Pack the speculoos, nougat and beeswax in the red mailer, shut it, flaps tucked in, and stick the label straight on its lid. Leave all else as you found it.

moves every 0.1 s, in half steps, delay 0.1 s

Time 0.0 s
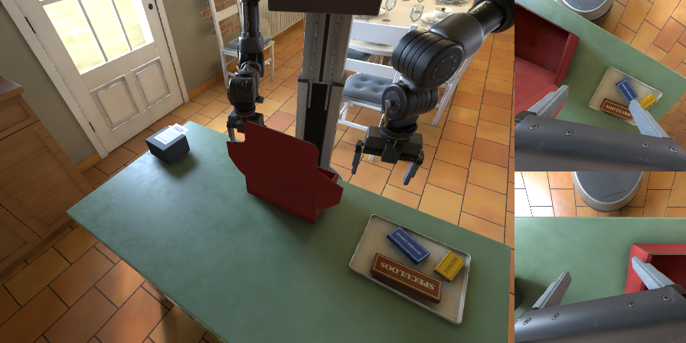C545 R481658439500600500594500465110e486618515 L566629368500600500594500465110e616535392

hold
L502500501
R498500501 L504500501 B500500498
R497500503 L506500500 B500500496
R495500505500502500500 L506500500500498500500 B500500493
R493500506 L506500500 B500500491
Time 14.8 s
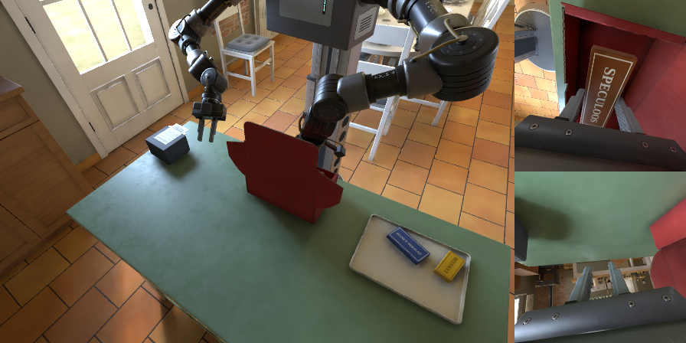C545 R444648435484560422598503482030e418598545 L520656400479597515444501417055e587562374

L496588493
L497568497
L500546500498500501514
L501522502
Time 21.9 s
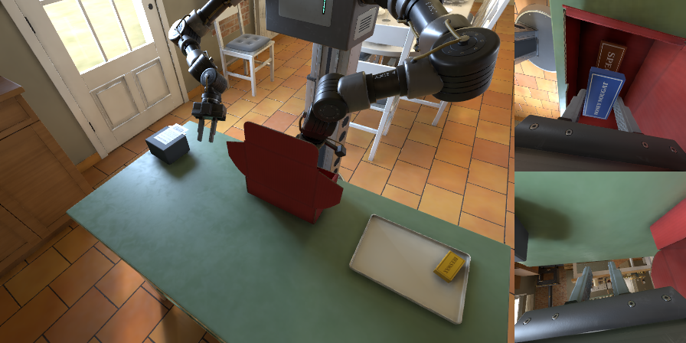C545 R443648435484560422598503482030e418598545 L520654401479597515444501417050e588562374

L504500499501498502500
hold
hold
L495530497
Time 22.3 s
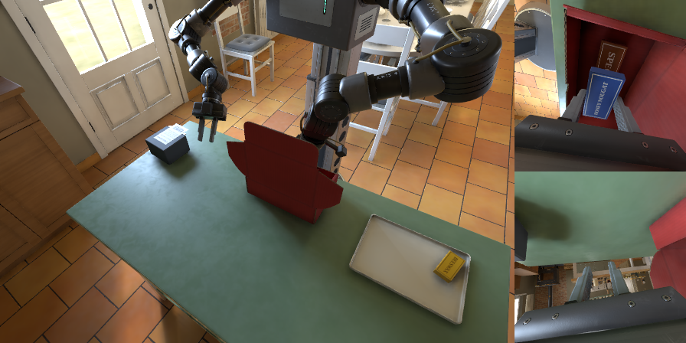C545 R444648435484560422598503482030e418598545 L520654401478597515445500417050e589562374

L495562495
L495576495
L496570493
L496552495
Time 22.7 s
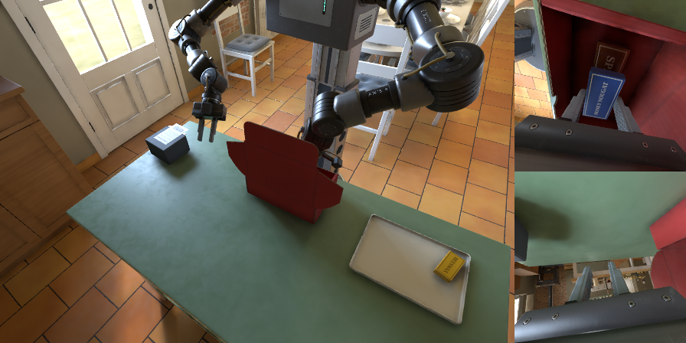C545 R444648435484560422598503482030e418598545 L519666400479597515444501417050e586568375

L500536500498500501514
L501516502
L502506499
hold
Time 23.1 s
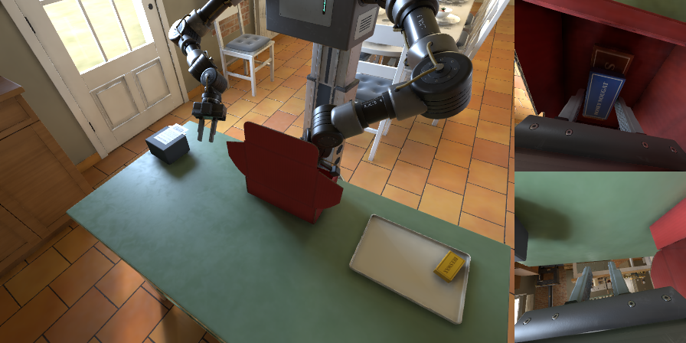C545 R444648435484560422598503482030e418598545 L519672399478597514444500417064e585573376

L502494499
L506454500
L516412498500500500488e525440485
L536398486
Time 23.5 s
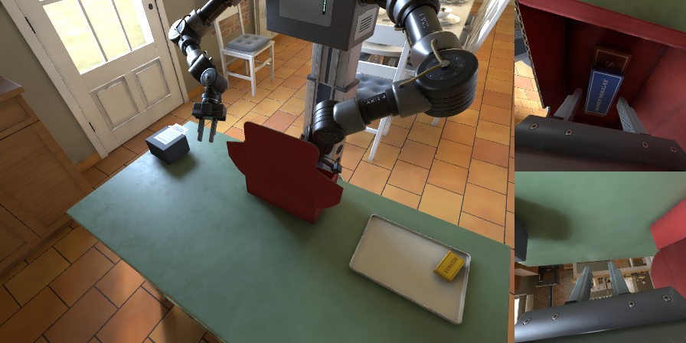C545 R444648434484560422598503482030e418598545 L520664399478597514445500417064e588568375

L559410473
L581444455
L592474444
L600494435
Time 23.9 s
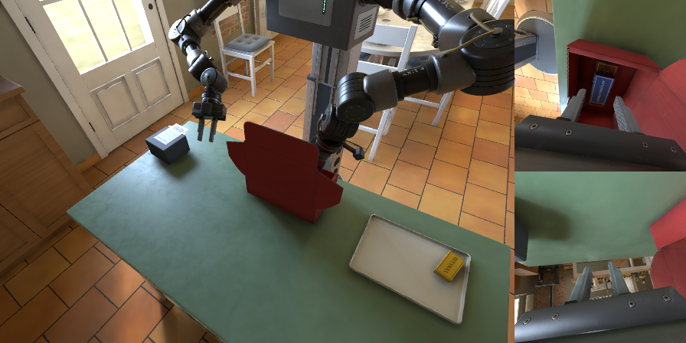C545 R444648435484560422598503482030e418598545 L533651393478597514445500417052e600559374

L598500436
L599504438499498498500
L598504436499494498500e575484523
L598506434500488500500
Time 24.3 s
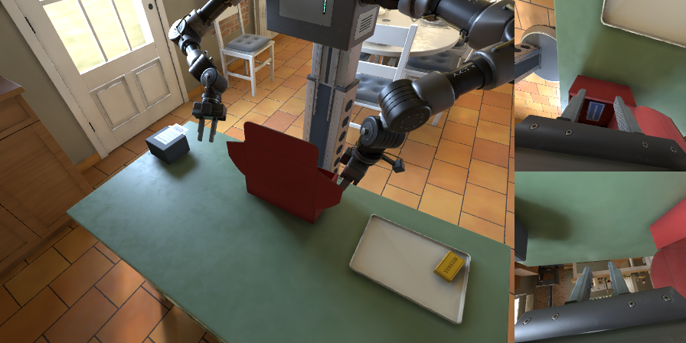C545 R444648435484560422598503482030e418598545 L553651380479597514445500416052e620557378

L594506433500480500500
L588508436500470500500
L577506441500462500500
L567506450499458498500
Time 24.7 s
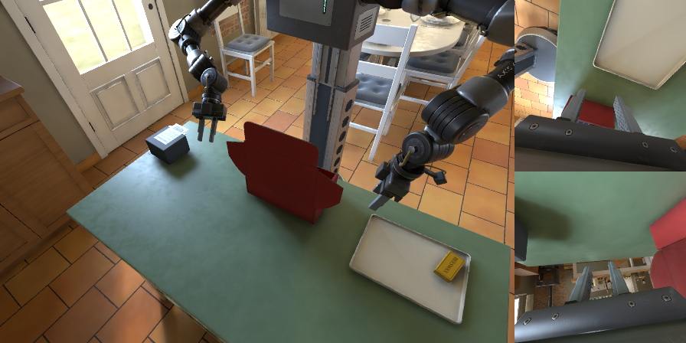C545 R444648435484560422598503482030e418598545 L572653366476597511460500408052e634554384

L558506455499458498500
L554506456498460501500
L554506456498460501500
L556506456500460500500
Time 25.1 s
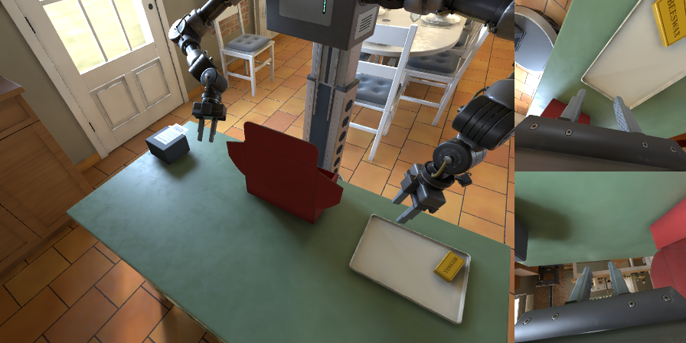C545 R444648435484560422598503482030e418598545 L585654356474597502492500400052e643554389

L554506456500460500500
L556508456499460498500
L554506456499458498500
L557506457500458500500
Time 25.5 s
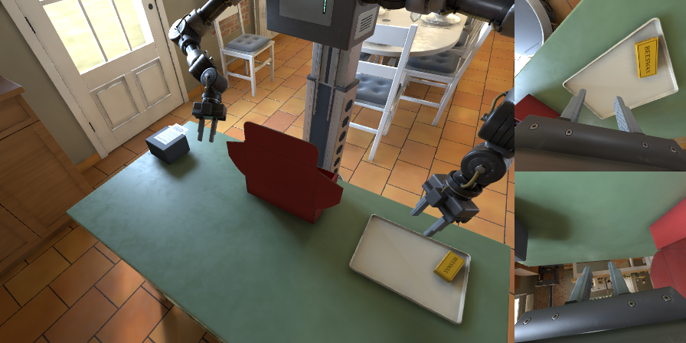C545 R444648435484560422598503482030e418598545 L597655347475597495521501402052e646554391

L557506457498460501500
L557506457498460501500
L556506456500460500500
L554506456500460500500
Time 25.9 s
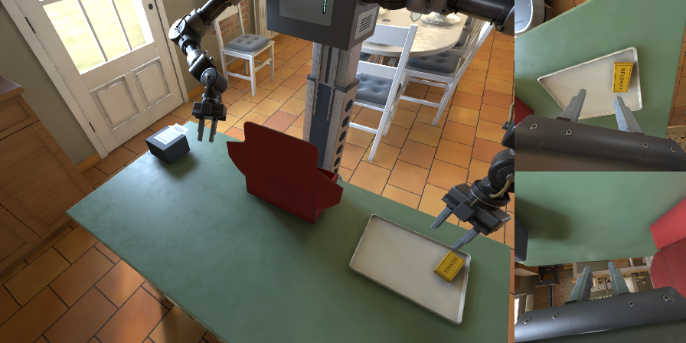C545 R444648435484560422598503482030e418598545 L609657338477597488548501412052e647554392

L551506459499462498500
L534504474498476499500
hold
hold
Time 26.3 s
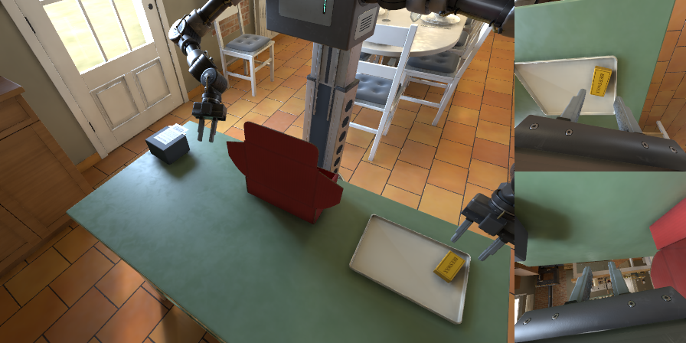C545 R444648434484560422598503482030e418598545 L616658332480597484563500422052e647555392

L498498501500500500500
hold
hold
L493532498
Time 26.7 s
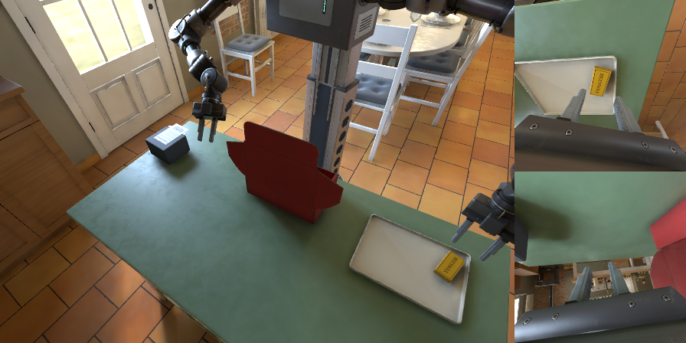C545 R444648435484560422598503482030e418598545 L616658332480597484563500422052e647555392

L486562494e463524477
L481574493
L482562488
L488552495
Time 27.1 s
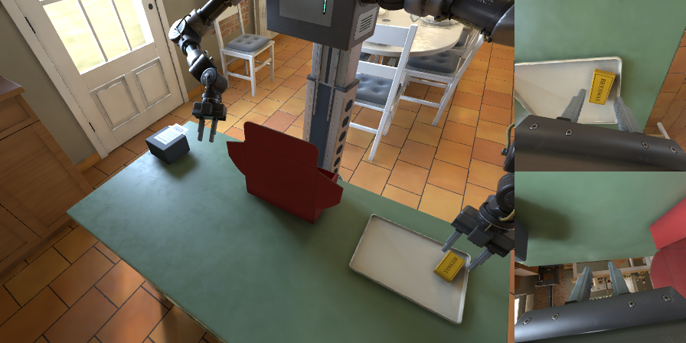C545 R444648435484560422598503482030e418598545 L613669331480597484563500422052e641559388

L495538495
L498520499
hold
L500500500
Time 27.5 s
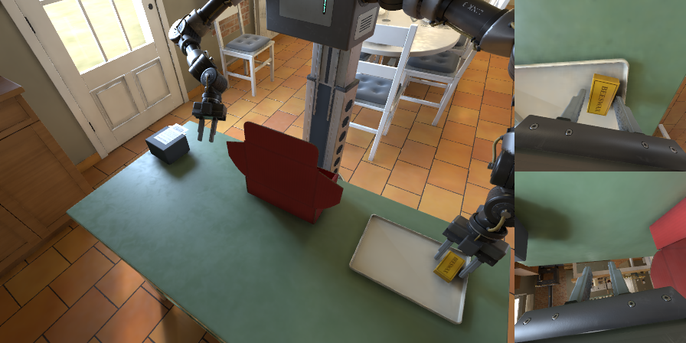C545 R444648435484560422598503482030e418598545 L612676330480597484563500422052e635564386

L500500500500500500484
hold
hold
hold
hold
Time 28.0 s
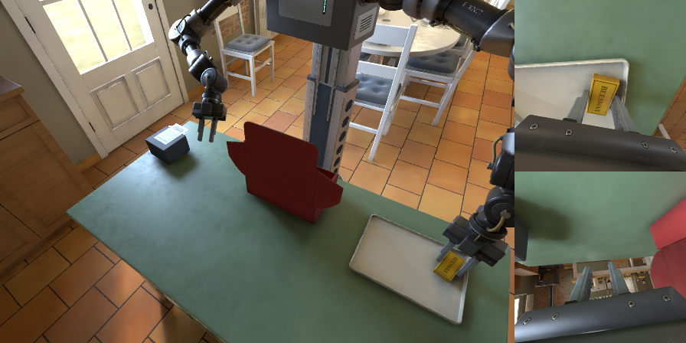C545 R444648435484560422598503482030e418598545 L612676330480597484563500422040e635564386

hold
L500498500500500500495
L500492500
L500462500
L497428503500502500500
L485412514500510500500
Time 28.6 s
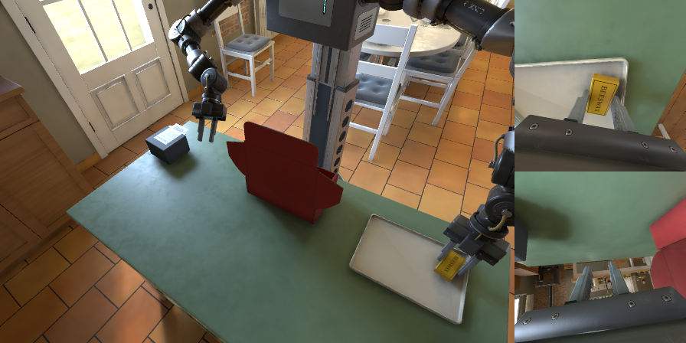C545 R444648434484560422598503482030e418598545 L612671330480597484563500422039e639560387

L470416527500518500500
L456442537500528500500
L446470546502536499500
L439488550502540499500
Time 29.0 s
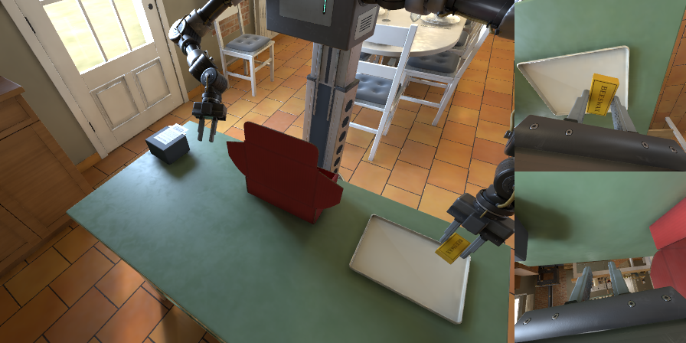C545 R444648435484560422598503482030e418598545 L607657334479597486553499415039e645555390

L440492552502540499500
L440494552501540502500
L441494551501538502500
L440494554500538500500
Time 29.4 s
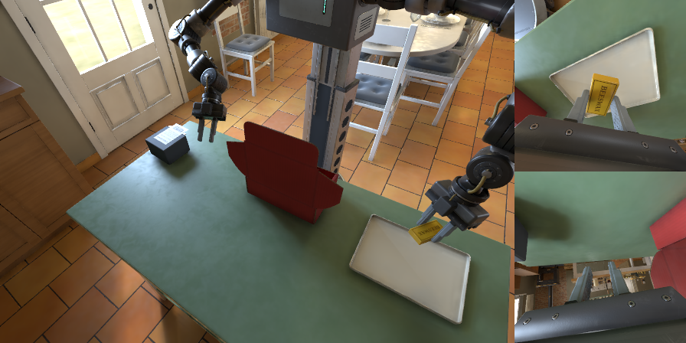C545 R444648435484560422598503482030e418598545 L593655346475597494524500403039e644554390

L440494552500540500500e482496486
L441494551502540499500e477494485
L443492551502538501500
L444494553500538500500
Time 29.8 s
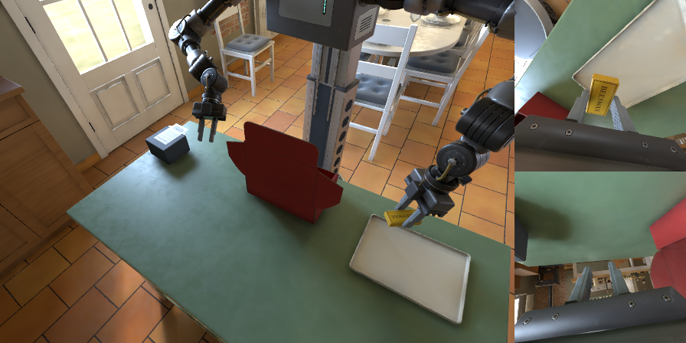C545 R444648435484560422598503482030e418599545 L581654356475597501497500400039e640554387

L443494551500538500500
L441494551500540500500
L443494551502538499500
L436494555502538499500
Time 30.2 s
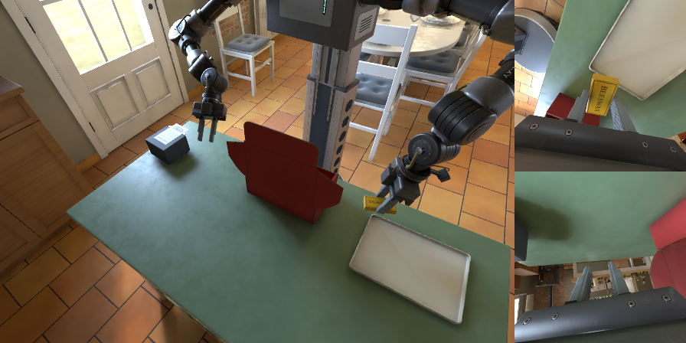C545 R444648435484560422598503482030e418598545 L569653367476597508469500405039e633554383

L431494558500538500500
L420496563501532502500
L414500565501522502500e424506473
L408502565500512500500
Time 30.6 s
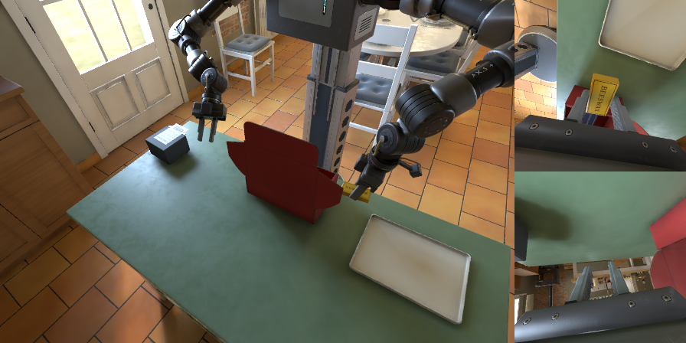C545 R444648435484560422598503482030e418598545 L554652379478597514448500415039e620556378

L407504563500506500500
L405504561
L407504561
L407504561e398516493
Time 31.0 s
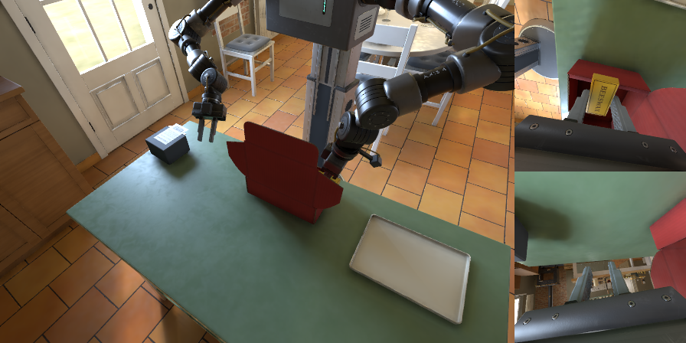C545 R444648435484560422598503482030e418598545 L534653392479597515444500417039e601559374

L412504557e398508497
L442502537e432504500
Le475502501
hold
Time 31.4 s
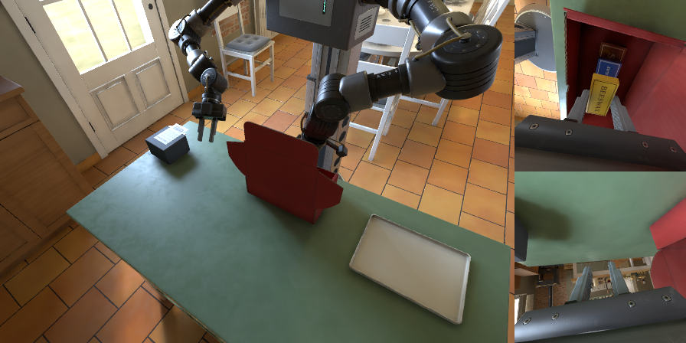C545 R443648435484560422598503482030e418598545 L520654401479597514444500417039e587561374

hold
hold
hold
L495526497
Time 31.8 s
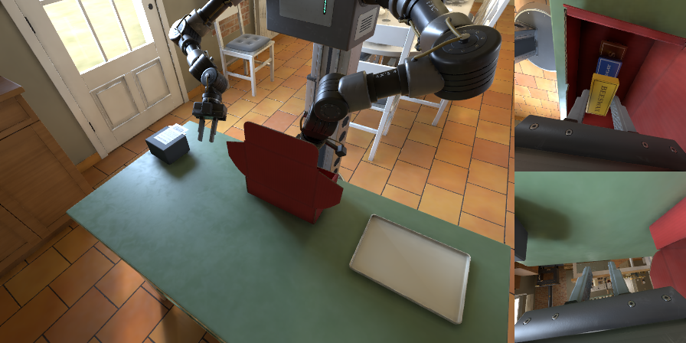C545 R444648435484560422598503482030e418598545 L520654401479597515444500417039e588560374

L492550494
L494558493
L496550493
L499538498
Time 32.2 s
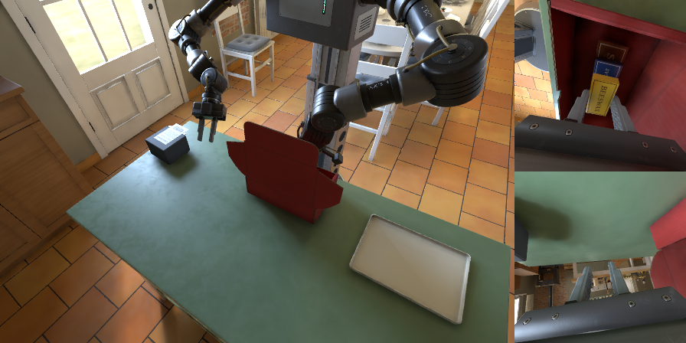C545 R444648435484560422598503482030e418598545 L519663400479597515444501417039e585567375

L500526500500500500514
L500512500
hold
hold
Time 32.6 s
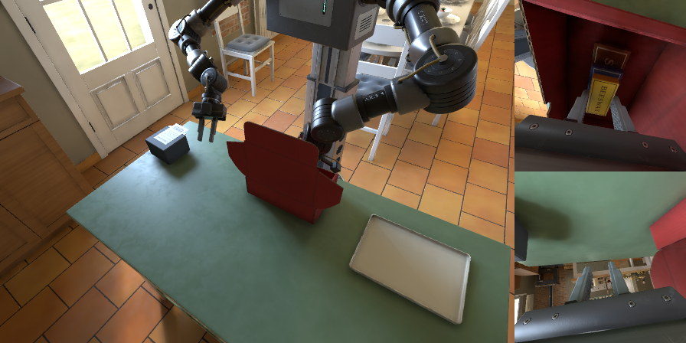C545 R444648435484560422598503482030e418598545 L519668399479597515444501417049e585569375

R501498498500498500500 L500494500
R509488487500484500500 L507458502
R518476476498468499500 L515420500501500502477
R523470471498460499500 L525402493501500504500
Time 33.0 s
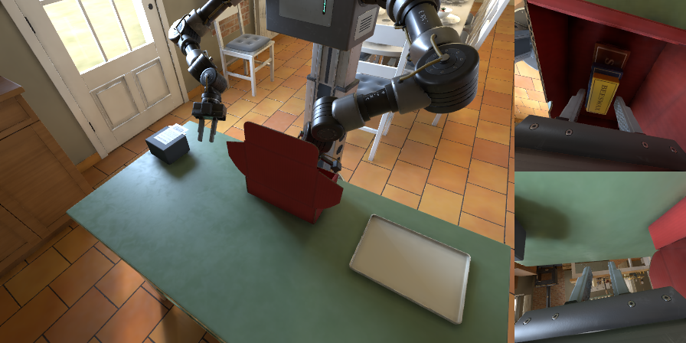C545 R445646433489560421599503489030e416596544 L519662400479597515444500417053e588565374

R525472470499460498500 L536404486504500507500
R527470470499458498500 L549416474509500510500e593448499
R525470470499458498500 L560430463512500513500e610458509
R525470470499458498500 L569444456513500517500e626470521
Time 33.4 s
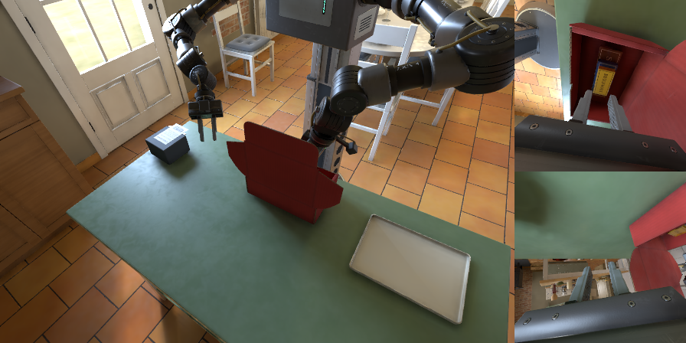C545 R449641427510559420599502514030e414591540 L526646397474595517444500417030e600557374

R523470471499460498500 L576452450514500521500e629480531
R524472475499460498500 L577460450514500521500e615484535
R524470473499460498500 L574460444514500521500
R522470473499458498500 L566464438517500522500
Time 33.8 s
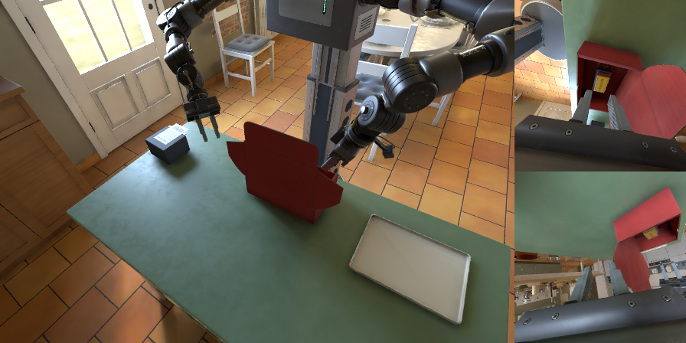C545 R455635421536558427589501545030e413582530 L543634386460588527444500417030e630551381

R522470473499458498500 L556468431517500524500
R522472475499460498500 L527482418517500524500
R522472475499460498500 L495494408517500522500
R520472474499460498500 L466506406514500521500
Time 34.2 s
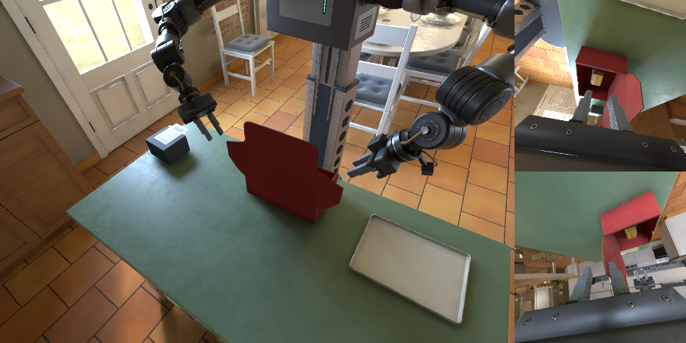C545 R460628416556557440572500569030e416574517 L552629371446576536444500417030e633552383

R516474475499462498500 L456510415513500517500
R513484486499476498500 L469508446507500511500
L488504480
R503496503500498500500
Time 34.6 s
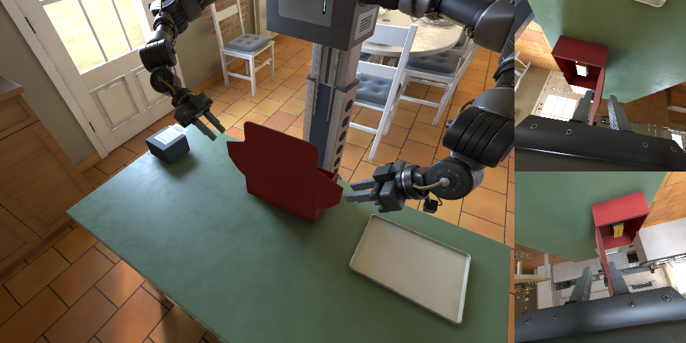C545 R463624411568556453556500583030e419568507 L546630356439567542444501417030e622554378

hold
L499498502
hold
hold
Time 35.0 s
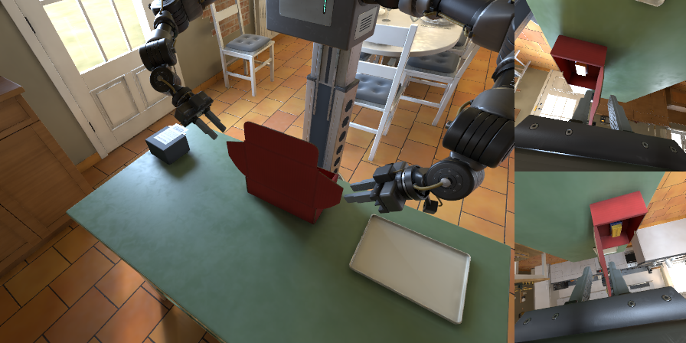C545 R463624412569556454556500583030e420568507 L546630356439567541444500417030e621555378

hold
L502500499
hold
hold
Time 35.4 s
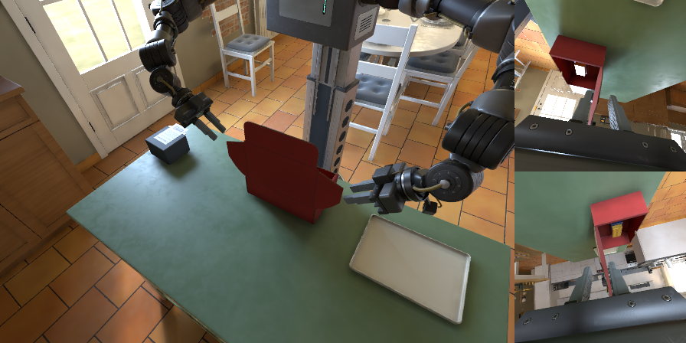C545 R463624412569556454556500583030e420568507 L546630356439567541444500417030e621555378

hold
R518516489500500500492 L485518512500500500492
R537530477e522514475 L468534525
R548538470 L458544530
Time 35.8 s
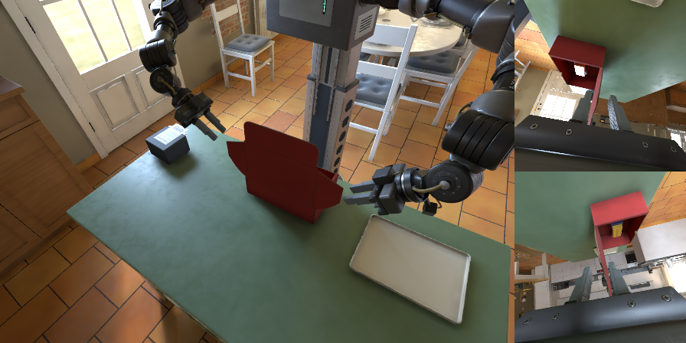C545 R465626410569556454555500583030e422570504 L544633358439567541444500417024e620557378

R542534472 L461542525
R528524482 L476528517
hold
hold
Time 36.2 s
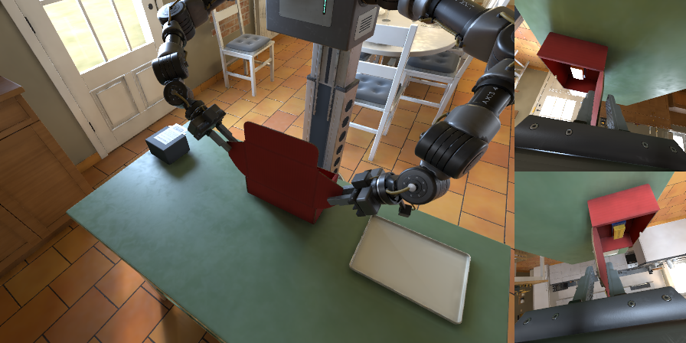C545 R473632405569556454555500583022e426573500 L537640361439567542444500417022e618560378

R501498504498500501478 L501498502500500500478
R501500502
hold
hold
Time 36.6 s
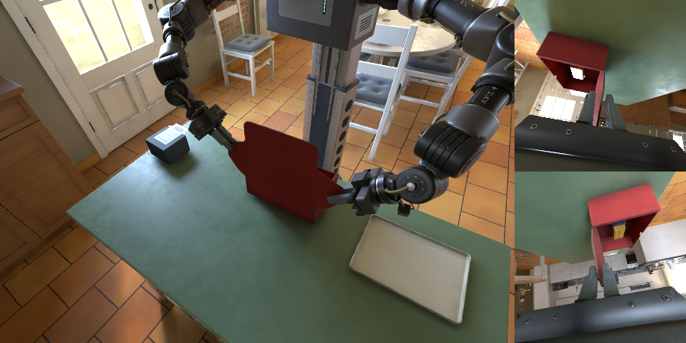C545 R473632406569556454555501583004e426573500 L538640362439567542444500417011e618560378

hold
hold
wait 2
L501500502
hold
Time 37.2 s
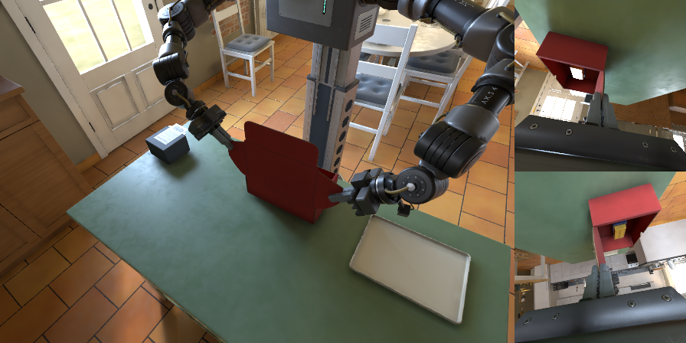C545 R473632406569556453556501583002e426573500 L537640362438567541444500417002e618560378

hold
R500500500502500499500
hold
hold
R503502503500510500500 L504500505500490500500
